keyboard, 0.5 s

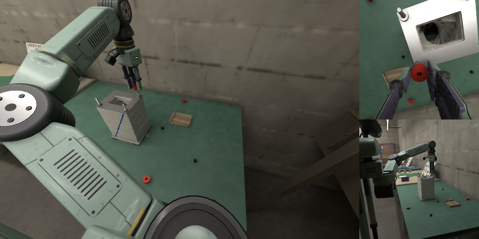R -189 292 497, 0 100 0, -83 0 56, 30. Base. Camera 571, 0 71 70, 100 0 0

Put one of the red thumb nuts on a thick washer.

> f22 x29
